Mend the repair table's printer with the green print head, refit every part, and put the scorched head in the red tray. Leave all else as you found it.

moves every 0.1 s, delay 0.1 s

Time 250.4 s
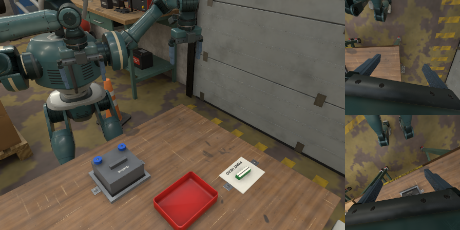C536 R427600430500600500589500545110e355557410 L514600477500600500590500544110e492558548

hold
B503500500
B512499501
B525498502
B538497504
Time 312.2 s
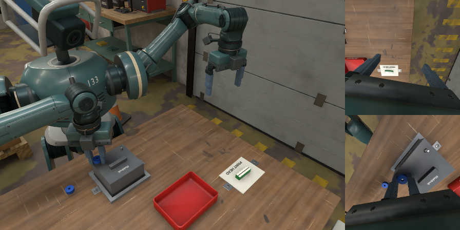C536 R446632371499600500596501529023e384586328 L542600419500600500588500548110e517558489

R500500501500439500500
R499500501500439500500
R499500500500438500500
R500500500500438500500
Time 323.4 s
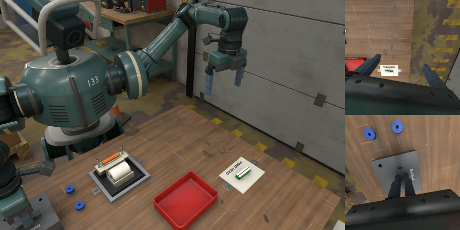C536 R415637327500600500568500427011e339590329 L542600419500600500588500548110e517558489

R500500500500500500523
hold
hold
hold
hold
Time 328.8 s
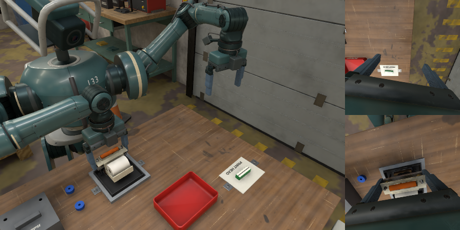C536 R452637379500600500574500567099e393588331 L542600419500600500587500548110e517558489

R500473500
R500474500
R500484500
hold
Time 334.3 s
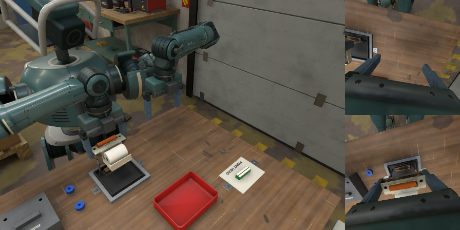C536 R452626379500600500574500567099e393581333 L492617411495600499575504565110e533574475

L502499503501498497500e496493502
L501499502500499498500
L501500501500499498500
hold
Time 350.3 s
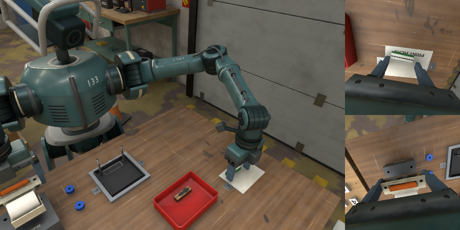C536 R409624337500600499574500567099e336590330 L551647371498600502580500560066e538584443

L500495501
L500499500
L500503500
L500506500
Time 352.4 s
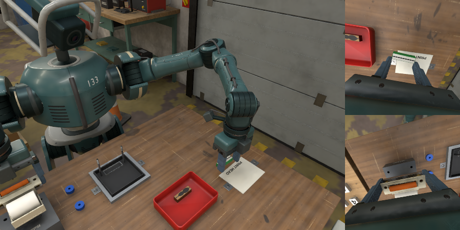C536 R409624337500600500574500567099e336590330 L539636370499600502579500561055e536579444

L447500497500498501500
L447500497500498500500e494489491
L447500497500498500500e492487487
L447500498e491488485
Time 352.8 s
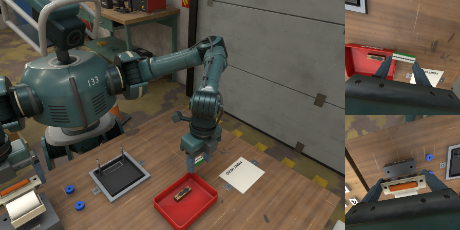C536 R409624337500600499574500567099e336590330 L514636368499600502577500564055e533575440

L447500498500498501500e490490482
L447500497e488489479
L447500496500498501500e486488477
L447500497e483488475
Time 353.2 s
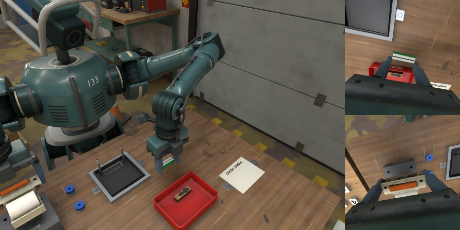C536 R409624337500600499574500567099e336590330 L494636368499600502576500565055e530571433

L447500497500499500500e481488474
L447500498500498500500e478488473
L449501500e478489475
L452503504500499501500e479491478
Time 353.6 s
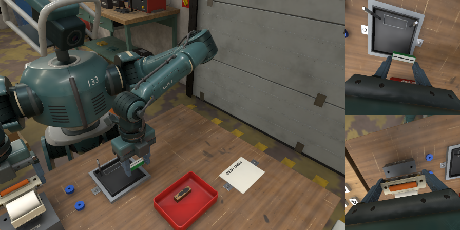C536 R409624337500600499574500567099e336590330 L472636367499600502574499567055e521566422

L462508511e484493485
L472512517
L483514515
L490513510
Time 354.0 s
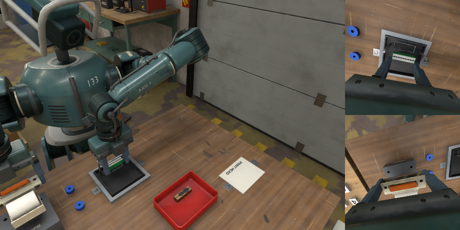C536 R409624337500600499574500567099e336590330 L457640372498600502574500568055e514563415

L496508505
L499503502
hold
hold
hold
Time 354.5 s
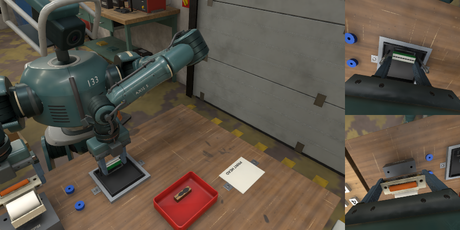C536 R409624337500600499574500567099e336590330 L455643374498600503574500568055e514563414

L500502500499499500500
L499504501
L499505502500499500500
L499506501
L499506500
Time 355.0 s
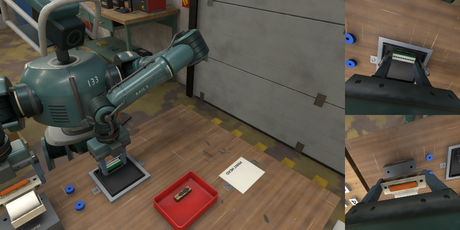C536 R409624337500600499574500567099e336590330 L455644374498600502573500569055e513564413

L500506500
L500505500
L500503500
hold
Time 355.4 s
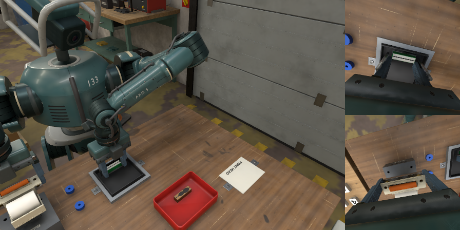C536 R409624337500600499574500567099e336590330 L455647374498600502573500569055e513564412

hold
L500500500500500500510
L500499500
hold
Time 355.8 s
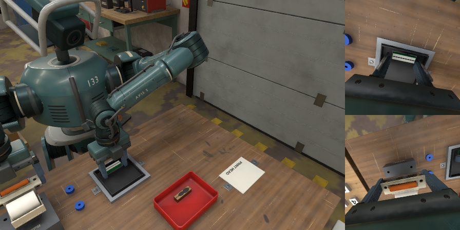C536 R409624337500600499574500567099e336590330 L455647374498600502573500569065e513564412

L500499500
hold
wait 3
L504490496
L507479492
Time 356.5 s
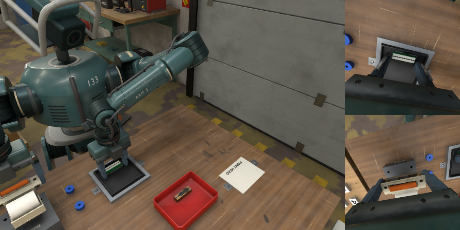C536 R409624337500600499574500567099e336590330 L456645373498600502573500569065e514564413

L508465490
L510456492500500500503e501487515
L515455498e504486521
R502499502 L522461506500500500510
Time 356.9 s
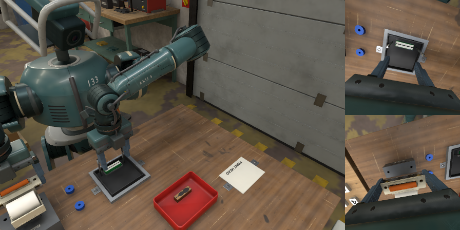C536 R409624337500600499574500567099e336590330 L459631370498600502573500569068e515561417

R511500511 L531475517
R522499520 L537488527500500499507
R528499525 L540497532
R528499526 L540498532500500499507e524513547
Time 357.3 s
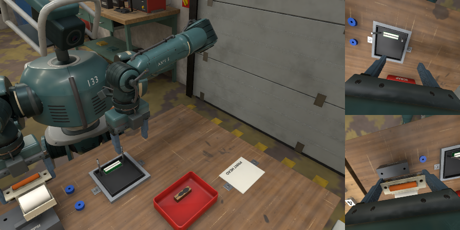C536 R416624344500600499574501567099e345588328 L475621380498600501573500568082e525562435

R527500526 L541498532e521516548
R527499526 L541497532500499499507e519520548
R528499525 L540497532e516523547
R527500525 L540497532500500499507e513526546
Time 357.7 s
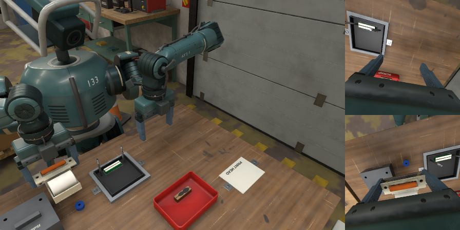C536 R427624354500600499574501567099e356585326 L490621392499600501572500569096e532567451

R527500525 L540497532e510529544
R527499526 L540497532500500500507e506531541
R527499526 L541497532e503533540
R528499526 L538498530
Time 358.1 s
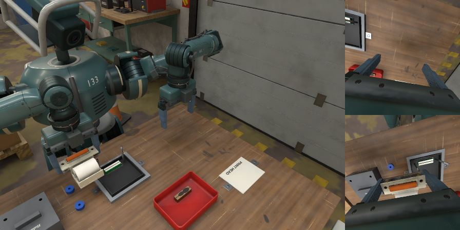C536 R439624366500600499574501567099e375581328 L509619407498600500573501569110e536584474

R528500525e535491511 L524498519
R526500524e532491512 L510499507
R522502521
R517505516
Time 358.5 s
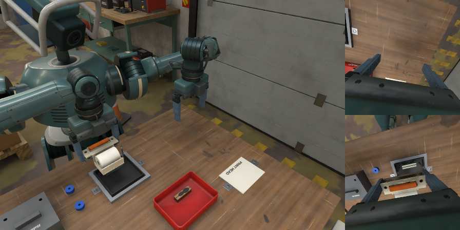C536 R449624375500600499574501567099e386578332 L515619412499600500573501569110e536589480

R510504509 L500500499500500499500
hold
hold
hold
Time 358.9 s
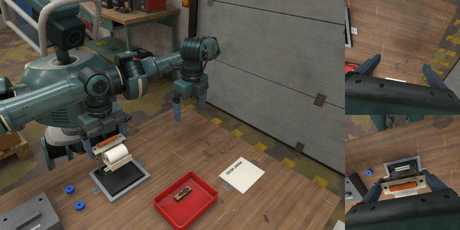C536 R453626378500600499574500567099e392578334 L515619412500600500573500569110e536589479

hold
R500500500
R499503500
R499505501
R500506500
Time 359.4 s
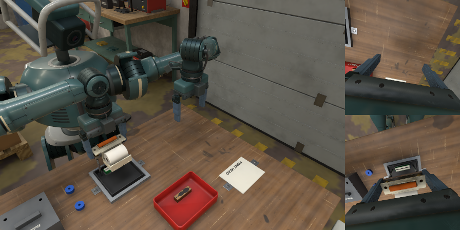C536 R452627379500600499574500567099e392579333 L515619412500600500573500569110e536589479

R500505500
R500505500
R500505500
R500506500
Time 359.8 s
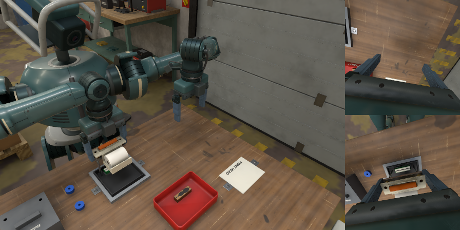C536 R452629379500600499574500567099e392580333 L515619412500600500573500569110e536589479

R500506500
R500505500
R500505500
R500505500
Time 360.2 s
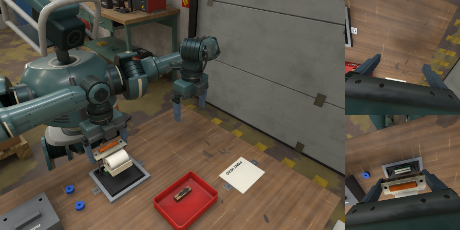C536 R452632379500600499574500567099e392581333 L515619412500600500573500569110e536589479

R500505500
R500505500
R500506500
R500506500
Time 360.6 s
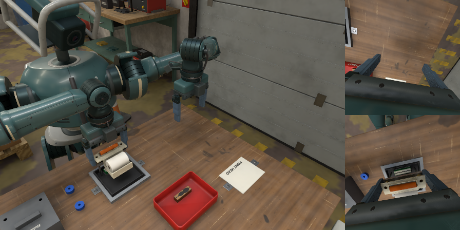C536 R452635378500600499574500567099e392582332 L515619412500600500573500569110e536589479

R500505500
R500505500
hold
R500501500
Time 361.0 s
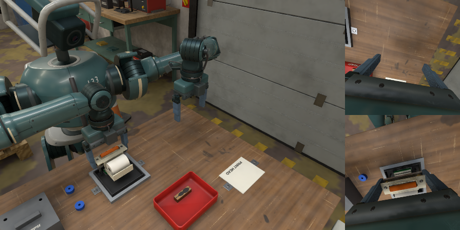C536 R452637378500600500574500567099e392583332 L515619412500600500573500569110e536589479

hold
hold
R500510500
R500519500
R500519500
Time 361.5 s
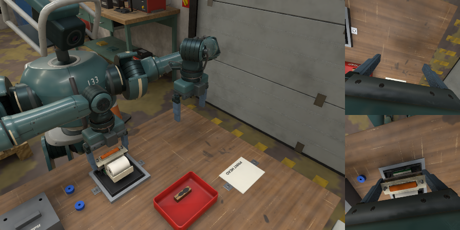C536 R452641378500600500574500567099e393586332 L515619412500600500573500569110e536589479

R500512500
R499506500
R500502500
hold
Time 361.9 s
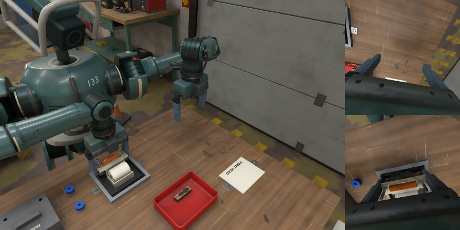C536 R452644378500600499574500567099e393587331 L515619412500600500573500569110e536589479

hold
R500500500500500500511
hold
hold
hold
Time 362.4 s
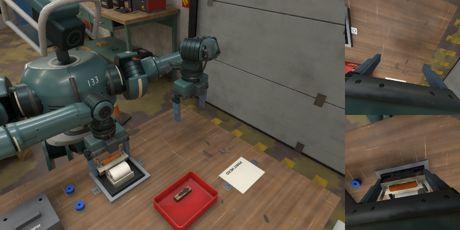C536 R452644378500600499574500567110e393587331 L515619412500600500573500569110e536589479

hold
hold
R500483500e497488502
R500465500
R500455499
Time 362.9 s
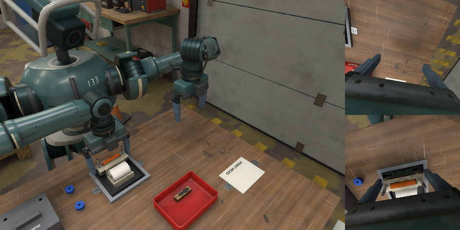C536 R452640378500600499574500567110e393586332 L515619412500600500573500569110e536589479

R497456496500502500489
R488469484500513500500
R478485471501526500478
R472496462501534500500
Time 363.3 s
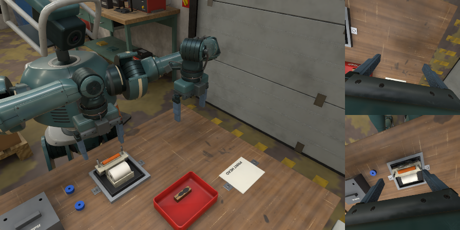C536 R449625374500600499582500558096e388578333 L515619412500600500573500569110e536589479

R470500460500536500484e453498491
R470501460500536500500e454499494
R470501460500536500485e455502496
R470502459500536501500e457504498
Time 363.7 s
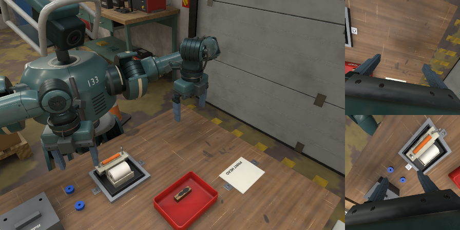C536 R435624355501600500600499502067e364578328 L515619412500600500573500569110e536588479

R470502459500536501485e459504501
R470501459500536501500
R469501459500536500485
R471503461500536500500
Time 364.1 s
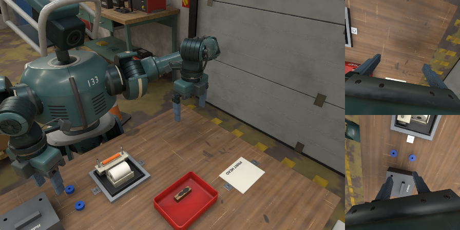C536 R424625340500600500590500457048e351579329 L515619412500600500573500569110e536589479

R474506465500533500500
R483511477500521501500
R492515489
R498511497
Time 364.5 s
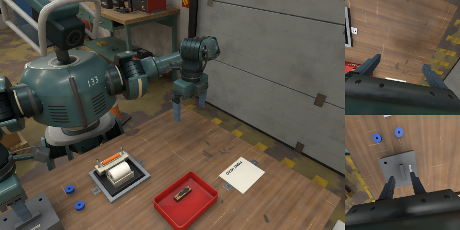C536 R415629327500600500567500426040e340584330 L515619412500600500573500569110e536589479

hold
R500501500
hold
R501501500500500500496
R501507500499499500500
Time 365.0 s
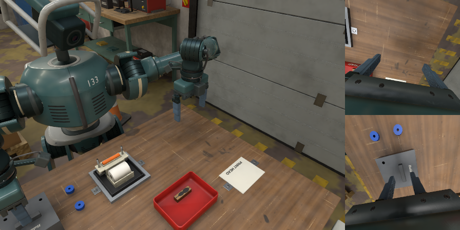C536 R415630327500600500567500426040e339585330 L515619412500600500573500569110e536589479

R501514500499499500489
R500517501e499504499
R500515501e498502500
R500509500
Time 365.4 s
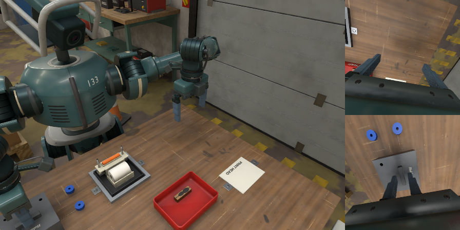C536 R415635327500600499568500427028e339586330 L515619412500600500573500569110e536588479

hold
hold
hold
R500500500500500500472
hold
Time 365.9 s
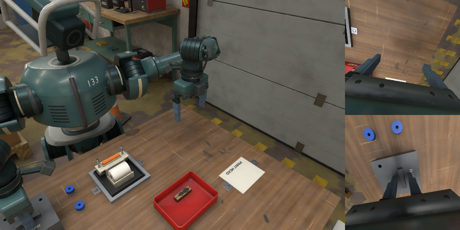C536 R415637327500600499568499427028e339586330 L515619412500600500573500569110e536589479

hold
hold
hold
hold
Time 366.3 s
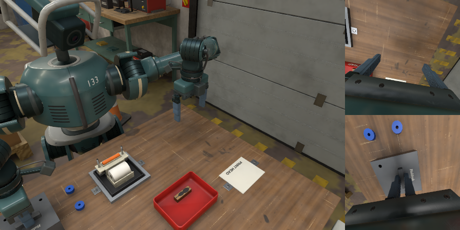C536 R415637327500600499568500427011e339586330 L515619412500600500573500569110e536589479

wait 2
R500477500
R501455501
R506445505
R512451511
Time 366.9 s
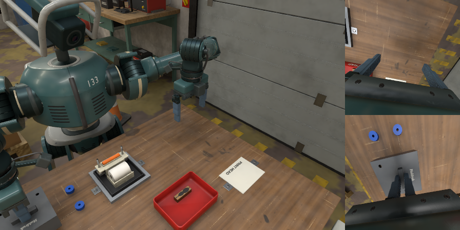C536 R415625327500600499568499426011e341581331 L515619412500600500573500569110e536589479

R524466521e525477502 L500500500
R534481530e534479501
R540492535501500500500e539482501
R541496537
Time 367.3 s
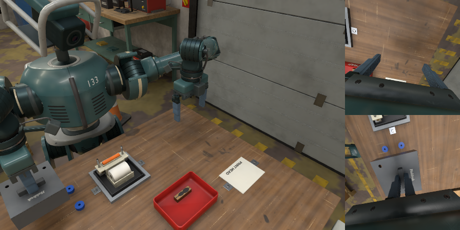C536 R424613335500600499568500427011e350574331 L515619412500600500573500569110e536589479

R541499537
R541499537
R541499537
R541499537
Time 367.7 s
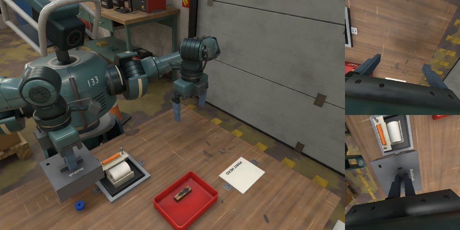C536 R444612353500600500568500426011e374568334 L515619412500600500573500569110e536588479

R541501537e544490516
R537505534e541493517
R525514522e527500510
R511522509
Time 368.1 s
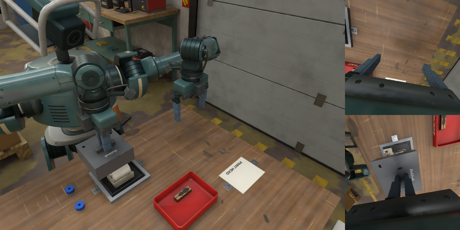C536 R460614368499600500568500427011e390565340 L515619412500600500573500569110e536588479

R503526502
R500525500
R500516500
R499506500
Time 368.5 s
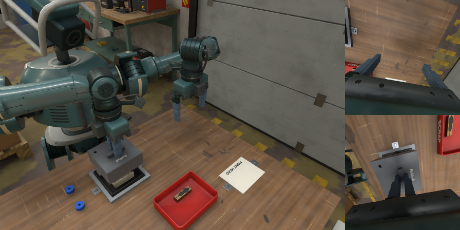C536 R461624369500600500568500426011e392569338 L515619412500600500573500569110e536588479

hold
hold
hold
R500502500500501500500
R500504500
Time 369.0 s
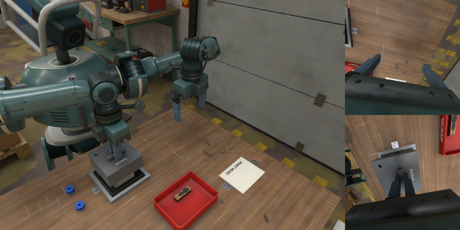C536 R461625369500600500568500426011e392569338 L515619412500600500573500569110e536588479

R500506500
R500506500
R500506500
R500505500
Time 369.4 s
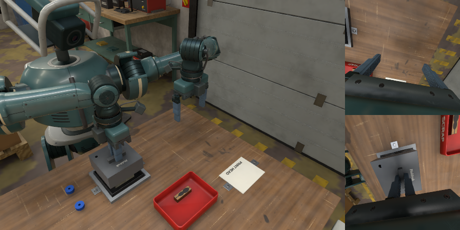C536 R461627369500600500567500426011e392570338 L515619412500600500573500569110e536588479

R500505500
R500506500
R500506500
R500505500
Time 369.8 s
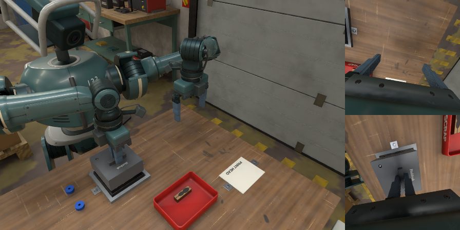C536 R461630369500600500567500426011e392571337 L515619412500600500573500569110e536588479

R500505500
R500506500
R500506500
R500505501
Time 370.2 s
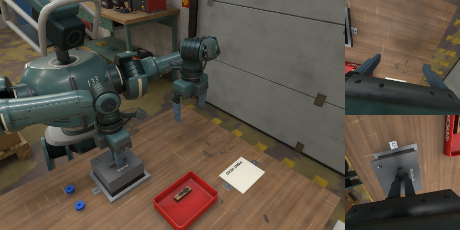C536 R461632369500600500567500426011e392572337 L515619412500600500573500569110e536588479

hold
hold
hold
R500501500501500500523
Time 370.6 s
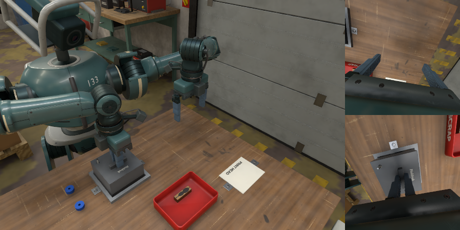C536 R461633369500600500567500426011e393573337 L515619412500600500573500569110e536588479

R500500499
hold
hold
hold
